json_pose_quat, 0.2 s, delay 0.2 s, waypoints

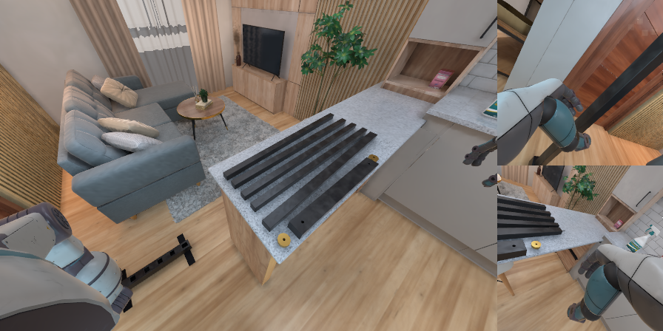R 802 -549 1000, 0 0 -100, 100 0 0, 75, tips 22 10 153, 30 105 155, 6 106 155. L 87 787 488, 41 84 -35, 90 -43 0, 54, tips 21 -21 154, 30 -95 154, 5 -95 154. Base. Head 20 46. Camera 212 28 1392, 65 24 -72, 34 -94 0
{"right": {"position": [0.802, -0.549, 1.000], "rotation": [0.002, 0.706, 0.708, -0.001], "gripper": 0.075, "thumb": [0.022, 0.010, 0.153], "index": [0.030, 0.105, 0.155], "middle": [0.006, 0.106, 0.155]}, "left": {"position": [0.087, 0.787, 0.488], "rotation": [0.304, -0.696, -0.436, -0.483], "gripper": 0.054, "thumb": [0.021, -0.021, 0.154], "index": [0.030, -0.095, 0.154], "middle": [0.005, -0.095, 0.154]}, "base": [0.000, 0.000, 0.000], "head": [0.350, 0.803]}

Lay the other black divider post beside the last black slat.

{"right": {"position": [0.802, -0.550, 1.000], "rotation": [-0.001, 0.707, 0.708, 0.003], "gripper": 0.074, "thumb": [0.021, 0.011, 0.153], "middle": [0.006, 0.105, 0.155]}, "left": {"position": [0.054, 0.812, 0.467], "rotation": [0.303, -0.709, -0.441, -0.459], "gripper": 0.055}, "head": [0.344, 0.806]}
